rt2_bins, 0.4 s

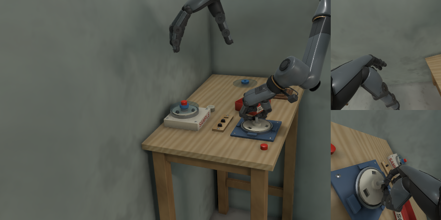R 434 -275 24, 2 -30 -95, 99 -14 6, 1, tips 17 34 107, 25 58 109, 6 45 64, -13 42 57. L 620 62 394, 0 0 -100, -100 0 0, 96, tips 17 13 122, 29 -106 123, 6 -107 125, -18 -107 121. Base. Camera 687 915 612, 3 -91 -41, -100 0 -9

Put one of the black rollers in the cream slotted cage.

0 128 130 126 132 129 128 255 128 128 128 128 128 128 128 128 128 128 128 128 128 128 128 128 128 128 0 128 128 128 128 128 128 128 128 128 128 128 128 128 128 128
